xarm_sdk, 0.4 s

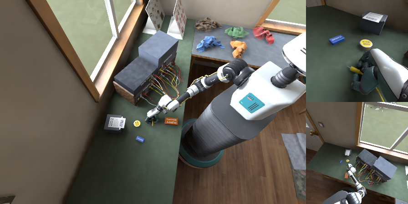R 461 -324 -3, 25 43 -86, 86 -51 0, 11, tips 17 28 106, 18 65 108, 7 44 74, -10 40 66, -21 39 60. Base. Camera 708 -30 1054, -30 -37 -88, -81 58 3
arm.set_servo_cartesian([461.4, -324.4, -3.1, -179.9, -30.2, 59.6])
arm.set_gripper_position(101)
arm.move_thumb(17.3, 28.3, 106.4)
arm.move_index(17.8, 65.4, 107.9)
arm.move_middle(6.6, 44.0, 73.6)
arm.move_ring(-9.9, 40.3, 65.9)
arm.move_little(-21.0, 39.1, 59.8)
base.move(0.0, 0.0, 0.0)

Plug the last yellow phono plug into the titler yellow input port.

arm.set_servo_cartesian([461.4, -324.4, -5.5, -179.8, -30.1, 59.5])
arm.set_gripper_position(40)
arm.move_thumb(17.5, 33.3, 106.2)
arm.move_index(17.8, 60.2, 107.8)
arm.move_middle(6.6, 44.0, 73.7)
arm.move_little(-21.6, 39.2, 59.2)
base.move(0.0, 0.1, 0.0)
